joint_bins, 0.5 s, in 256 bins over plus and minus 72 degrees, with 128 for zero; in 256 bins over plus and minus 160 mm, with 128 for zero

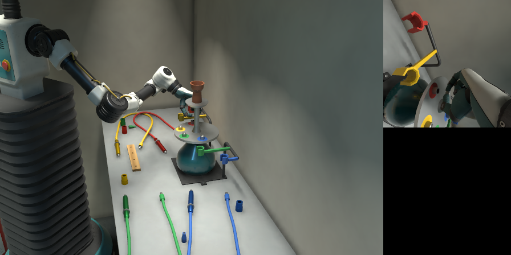R joints -4 51 99 0 -88 34, 343 -617 225, -40 -47 -79, 77 -64 0, 1, tips 18 34 107, 19 56 108, 7 45 64, -10 42 57, -22 41 52. Torso joints 432. Base. Camera -972 -1363 922, 78 45 -44, 50 -86 1

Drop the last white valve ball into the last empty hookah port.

130 122 123 122 132 126 0 128 128 128 128 128 128 128 128 128 128 128 128 128 128 128 128 128 128 128
